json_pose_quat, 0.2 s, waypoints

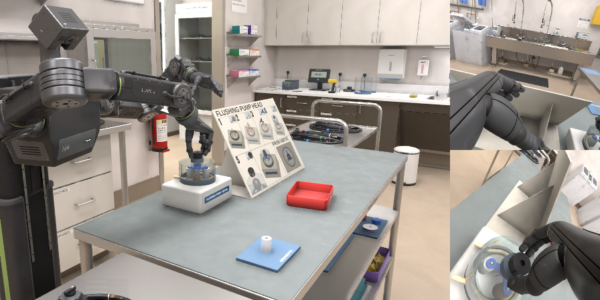R 524 2 1054, -1 -1 -100, 45 89 -2, 38, tips 13 14 105, 20 65 105, 6 65 105, -8 35 49, -18 35 44. L 455 300 1200, 26 -75 -61, -96 -22 -14, 81, tips 13 10 103, 18 -89 104, 3 -89 105, -11 -90 102, -24 -88 86. Base. Camera 898 -1101 1345, -25 94 -24, 97 26 1
{"right": {"position": [0.524, 0.002, 1.054], "rotation": [0.001, -0.232, -0.973, 0.008], "gripper": 0.038, "thumb": [0.013, 0.014, 0.105], "index": [0.020, 0.065, 0.105], "middle": [0.006, 0.065, 0.105], "ring": [-0.008, 0.035, 0.049], "little": [-0.018, 0.035, 0.044]}, "left": {"position": [0.455, 0.300, 1.200], "rotation": [0.223, 0.683, -0.581, 0.381], "gripper": 0.081, "thumb": [0.013, 0.010, 0.103], "index": [0.018, -0.089, 0.104], "middle": [0.003, -0.089, 0.105], "ring": [-0.011, -0.090, 0.102], "little": [-0.024, -0.088, 0.086]}, "base": [0.000, 0.000, 0.000]}

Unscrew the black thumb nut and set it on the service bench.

{"right": {"position": [0.523, 0.002, 1.055], "rotation": [0.002, -0.503, -0.864, 0.002], "gripper": 0.041, "thumb": [0.013, 0.012, 0.104], "middle": [0.006, 0.066, 0.105], "ring": [-0.008, 0.034, 0.054], "little": [-0.017, 0.033, 0.049]}, "left": {"position": [0.455, 0.301, 1.200], "rotation": [0.223, 0.684, -0.581, 0.381]}}
